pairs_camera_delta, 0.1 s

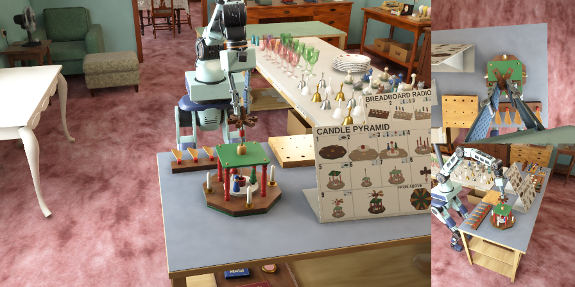R 83 -113 1263, 9 95 30, -92 20 -34, 20. Base. Camera 794, -2 -89 -45

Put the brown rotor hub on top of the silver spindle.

position x=+0 y=+4 z=+2 rotation rx=-0.5 ry=-0.1 rz=+0.2 grip=-9 | base forward=+0 left=+0 turn_left=+0.0
